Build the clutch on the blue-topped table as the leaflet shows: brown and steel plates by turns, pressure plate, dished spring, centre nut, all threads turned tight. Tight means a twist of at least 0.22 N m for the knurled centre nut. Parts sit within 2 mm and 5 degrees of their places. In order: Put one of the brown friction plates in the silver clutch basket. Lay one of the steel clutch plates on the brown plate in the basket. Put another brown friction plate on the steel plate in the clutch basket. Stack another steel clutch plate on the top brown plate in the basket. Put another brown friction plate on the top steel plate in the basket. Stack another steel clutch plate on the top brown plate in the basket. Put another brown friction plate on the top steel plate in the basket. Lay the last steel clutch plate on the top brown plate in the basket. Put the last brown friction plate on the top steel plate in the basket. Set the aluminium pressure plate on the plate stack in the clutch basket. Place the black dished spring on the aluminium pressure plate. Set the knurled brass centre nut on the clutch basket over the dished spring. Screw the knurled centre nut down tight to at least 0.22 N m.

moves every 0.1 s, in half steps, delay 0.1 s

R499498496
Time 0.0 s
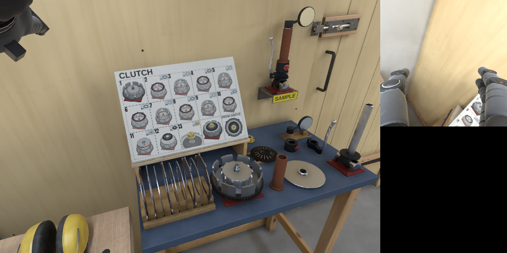C530 R413510343433529568557461573152t500408677i515590678m485590678e548423329

B496499500
B487498499
R503496495 B475496497
B462494495
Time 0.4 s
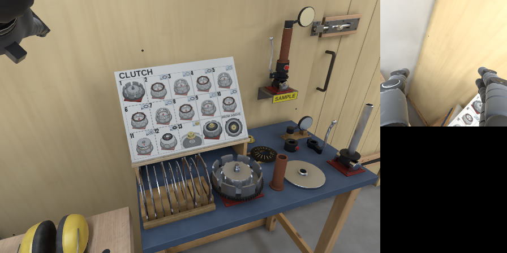C530 R415510341433530568557461573152t500408677i515590678m485590678e550423327

B451492494
B443491494
B437489493
B435489493
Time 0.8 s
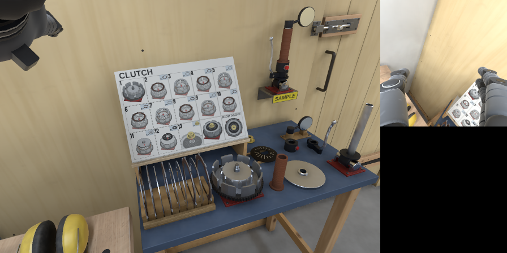C530 R430510325434529569558461572152t500408677i515590678m485590678e562423311

B435489493
B439490493
B446491493
B454493494
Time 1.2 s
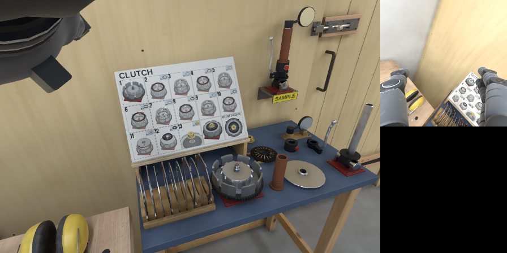C530 R447510306436529571560461570152t500408677i515590678m485590678e579423290

B465494496
B477496498
hold
hold
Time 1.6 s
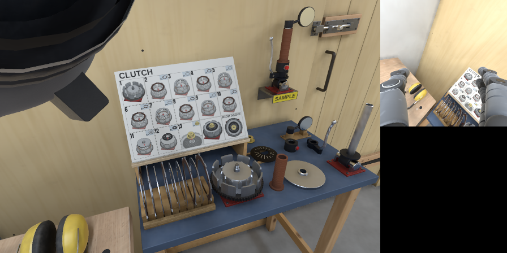C530 R456510296436529571560461570152t500408677i515590678m485590678e589424278

hold
hold
hold
hold
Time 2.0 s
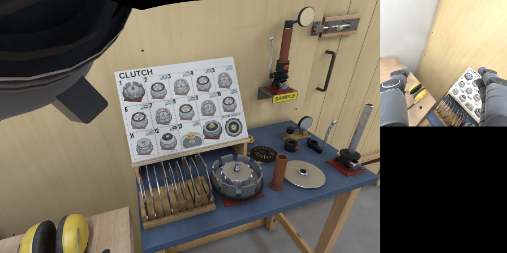C530 R455510297436529571560461570152t500408677i515590678m485590678e589424277

hold
hold
hold
R498498498
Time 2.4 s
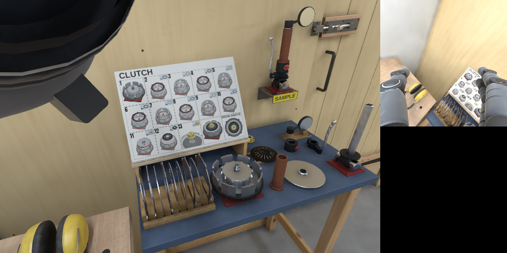C530 R455510297436529571560461570152t500408677i515590678m485590678e589423277

hold
Rt500498499i500502499m500502499
Rt500490494i500510495m500510495
Rt500481487i500520488m500520488
Rt500476482i500524484m500524484
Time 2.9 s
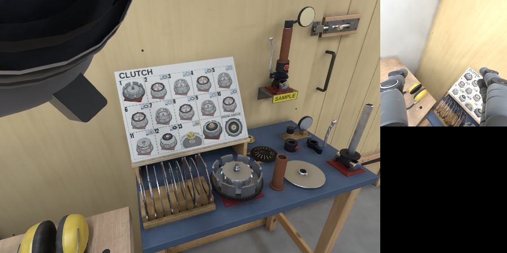C530 R455510297436529571560461570152t500402673i515596675m485596675e589423277

Rt500481485i500519486m500519486
Rt500491492i500511492m500511492
Rt500497497
hold
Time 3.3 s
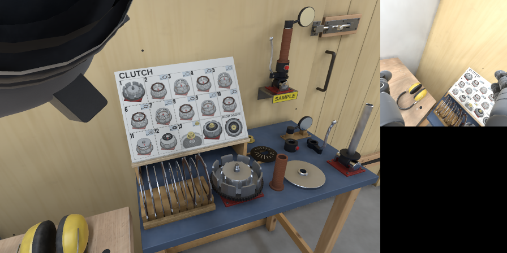C530 R455510297436529571560461570152t500381657i515618661m485618661e589423277

Rt500502501i500499500m500499500
R504502501498504502500t500510509i500490506m500490506
R509508506493508505500t500512510i500487508m500487508
R517518516484516509500t500511510i500488509m500488509
R529530527476524515500t500512509i500489508m500489508e493494484
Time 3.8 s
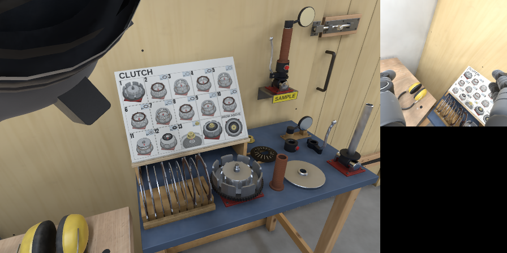C530 R456511298438530572563464569152t500389664i515611665m485611665e589424277

R541540538466534521500t500512508i500487508m500487508e494490480
R547546544462540524500t500513507i500486508m500486508e497488479
R552554551455544525500t500504502i500496502m500496502e502498498
R553554553455546525500t500501501i500499501m500499501e510514529
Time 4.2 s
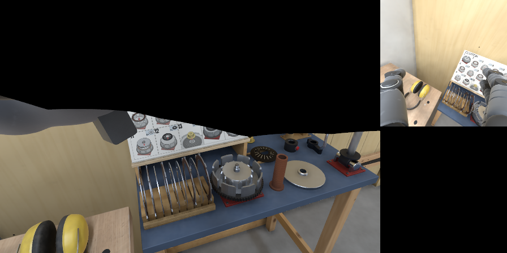C530 R464519306449539577580489559152t500403674i515596675m485596675e588422274

R555554556455546527500t500500501i500497502m500497502e519530562
R555554558455546527500t500502501i500497502m500497502e530538577
R555554558453546524500t500503501i500498501m500498501e536524557
R555552556455546525500t500510504i500493503m500493503e543516547
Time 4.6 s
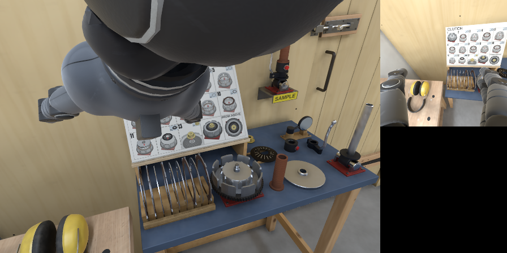C530 R475532318465556575594521528152t500405675i515593677m485593677e592426284

R554550551455546527500t500501500i500499500m500499500e553528565
R555554554455544527500t500505502i500495502m500495502e563550590
R556554558455544525500t500497499i500502500m500502500e572560598
R558556560455544527500e580568598
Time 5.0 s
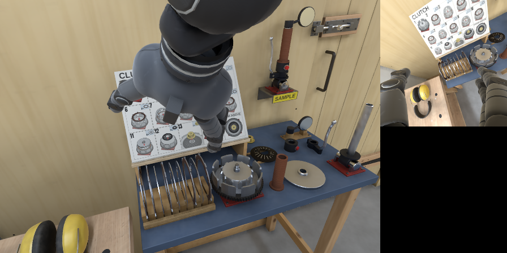C530 R487543330476574563590541487152t500410677i515589678m485589678e603432297

R555556558455544527500e587574594
R555558558455544527500e592582593
R556566560455544527500e596592590
R556574562455544527500
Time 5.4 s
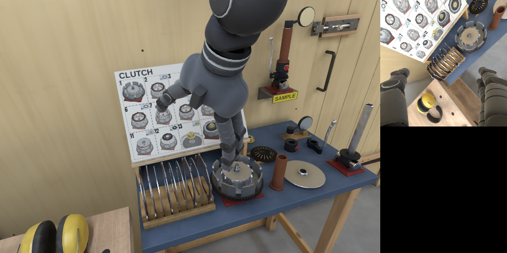C530 R499556343478587543571545446152t500408677i515591678m485591678e620447316

R552580559457542525500
R543570553464536523500
R532554538474526517500
R521536525481518512500
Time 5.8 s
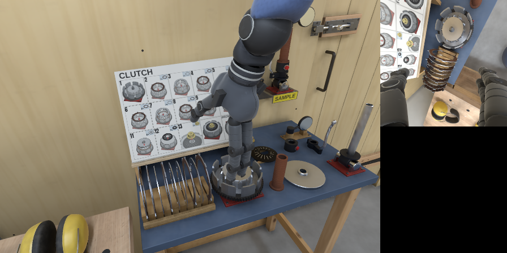C530 R509572355472593523543533416152t500408677i515591678m485591678e639467332

R511518513490510506500
hold
R500498498500500500500
hold
